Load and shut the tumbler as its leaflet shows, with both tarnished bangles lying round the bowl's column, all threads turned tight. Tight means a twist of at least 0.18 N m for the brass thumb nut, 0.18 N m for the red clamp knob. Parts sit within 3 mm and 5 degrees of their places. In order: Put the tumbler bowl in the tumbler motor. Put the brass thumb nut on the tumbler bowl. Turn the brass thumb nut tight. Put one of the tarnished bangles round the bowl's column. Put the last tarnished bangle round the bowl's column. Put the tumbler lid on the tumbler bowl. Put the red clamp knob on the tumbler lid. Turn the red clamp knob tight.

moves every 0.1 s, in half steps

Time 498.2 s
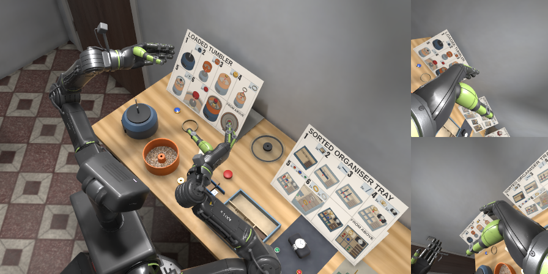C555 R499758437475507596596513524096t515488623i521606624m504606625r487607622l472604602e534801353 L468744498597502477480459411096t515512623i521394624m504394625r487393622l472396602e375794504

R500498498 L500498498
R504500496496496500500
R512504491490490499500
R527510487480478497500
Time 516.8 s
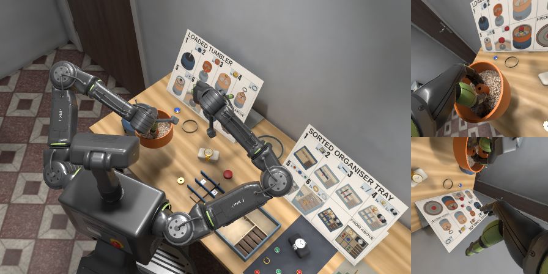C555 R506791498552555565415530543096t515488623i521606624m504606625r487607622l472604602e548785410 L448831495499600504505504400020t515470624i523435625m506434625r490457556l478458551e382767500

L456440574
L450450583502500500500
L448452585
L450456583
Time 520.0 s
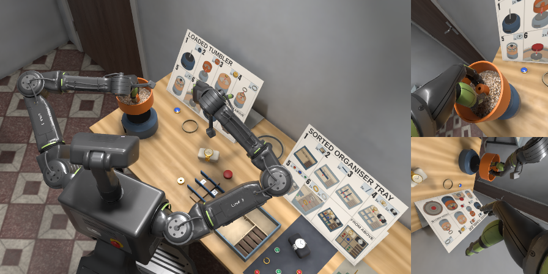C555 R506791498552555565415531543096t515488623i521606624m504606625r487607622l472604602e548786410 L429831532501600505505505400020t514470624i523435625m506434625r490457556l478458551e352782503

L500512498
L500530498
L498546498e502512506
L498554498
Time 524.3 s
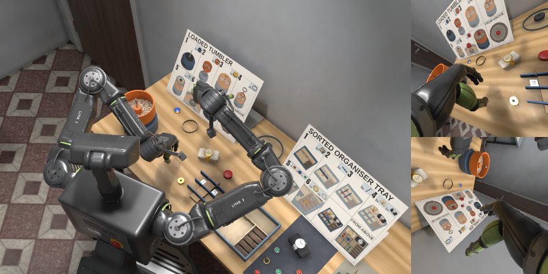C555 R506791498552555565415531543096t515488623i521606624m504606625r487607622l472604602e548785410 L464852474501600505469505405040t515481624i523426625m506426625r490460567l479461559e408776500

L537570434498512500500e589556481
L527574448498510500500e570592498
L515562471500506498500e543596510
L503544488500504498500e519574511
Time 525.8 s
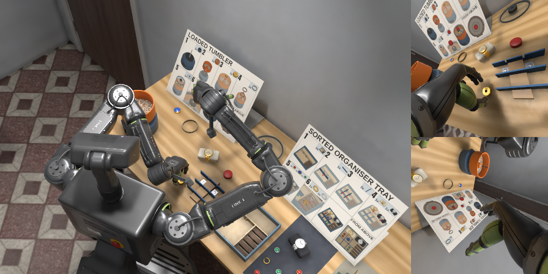C555 R506791498552555565415530543096t515488623i521606624m504606625r487607622l472604602e548785410 L471870463501600504462504408040t515481624i523426625m506426625r490460567l479461559e424797499

L498508500e502514500
L498520502e500532506
L498526502e500548506
L500526502e497552510
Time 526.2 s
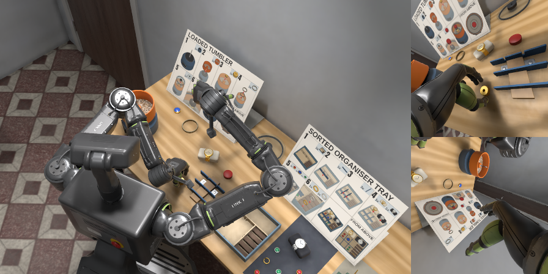C555 R506791498552555565415530543096t515488623i521606624m504606625r487607622l472604602e548785410 L471874464501600504462504408040t515481624i523426625m506426625r490460567l479461559e424803500

L498526500e498546506
L498520500e500538500
L498512500
hold
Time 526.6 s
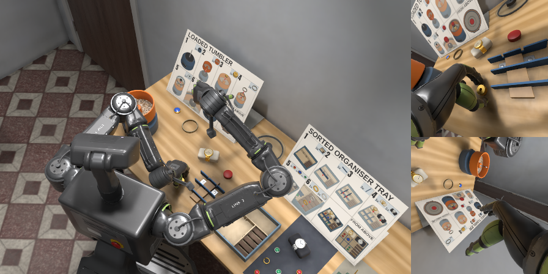C555 R506791497552555565415530543096t515488623i521606624m504606625r487607622l472604602e548786410 L472877464501600504462504408040t515481624i523426625m506426625r490460567l479461559e423810501

hold
hold
L496502498e502512500
L496500498t500495500i500505500m500506500e500516500
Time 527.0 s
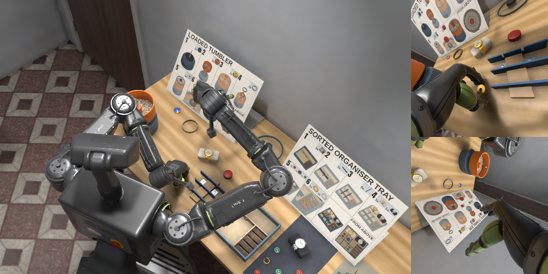C555 R506791498552555565415530543096t515488623i521606624m504606625r487607622l472604602e548786410 L471877464501600503462504408040t515481624i523426625m506426625r490460567l479461559e423811501

Lt500489500i500511500m500512500e500508500
Lt500489500i500511500m500511500
Lt500489500i500505500m500505500
Lt500499500i500503500m500498500
Lt501495498i500502499m500503498r500500499
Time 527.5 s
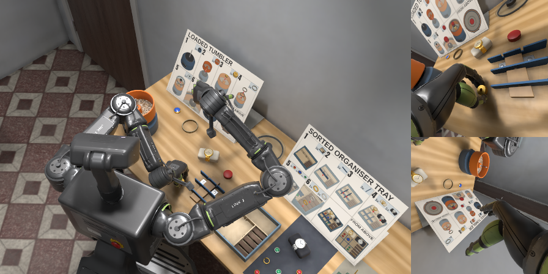C555 R506791497552555565415530543096t515488623i521606624m504606625r487607622l472604602e548786410 L471877463501600503462504408023t515474625i524436625m506435626r490460567l479461559e423812502

Lt501489496i499505498m500507497r500500497l500500497
Lt502483495i499507498m500509497
Lm500507498r500500497
Li499507498r500500497l501500498
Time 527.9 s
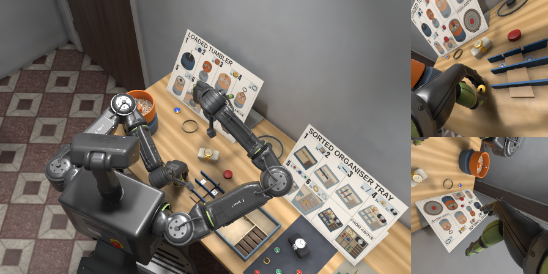C555 R506791498552555565415530543096t515488623i521606624m504606625r487607622l472604602e548786410 L471877464501600504462504408020t515472624i524437625m506437625r490460563l479460556e423812502

Lr500500497l501499498
Lr500500497l500499498
Lr500500497l500500498
Ll500500498
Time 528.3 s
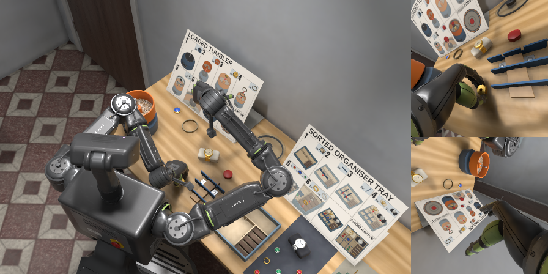C555 R506791498552555565415530543096t515488623i521606624m504606625r487607622l472604602e548786410 L471877464501600504462504408020t515472624i524437625m506437625r490460559l479460554e423812502

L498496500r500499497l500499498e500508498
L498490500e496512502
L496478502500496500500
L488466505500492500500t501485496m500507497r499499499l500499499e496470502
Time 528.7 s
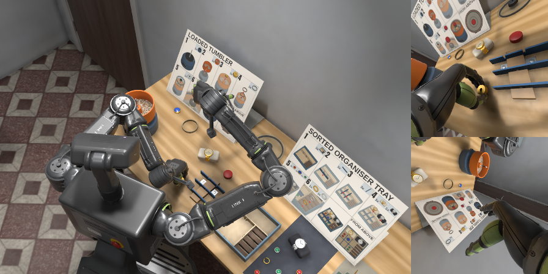C555 R506791498552555565415530543096t515488623i521606624m504606625r487607622l472604602e548786410 L471875464501600504463504407020t515472624i524437625m506437625r490459557l479459552e422813502

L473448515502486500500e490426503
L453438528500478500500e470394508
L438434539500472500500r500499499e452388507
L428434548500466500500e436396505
